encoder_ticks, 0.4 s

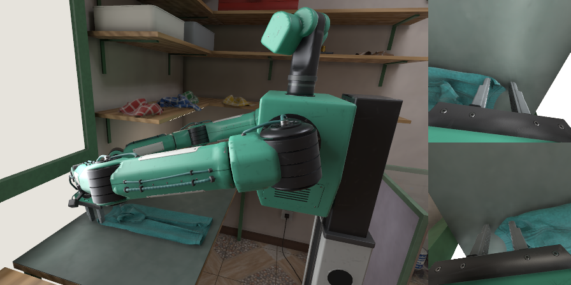R joints 71 10 -86 46 83 -74 -55, 742 -76 816, -4 13 -99, -100 1 4, 35. L joints 75 8 -97 45 93 -69 -54, 740 51 815, -3 -14 -99, 100 0 -3, 36. Torso joints 681. Base. Camera 103 712 1387, 25 -93 -28, -96 -27 5
2851,2164,1072,2568,2994,1200,1427,35,2899,2135,941,2555,3111,1257,1439,36,681,0,0,2048

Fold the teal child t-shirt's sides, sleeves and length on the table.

2848,2157,1077,2549,3003,1194,1413,35,2894,2123,948,2526,3123,1241,1417,36,681,0,0,2048
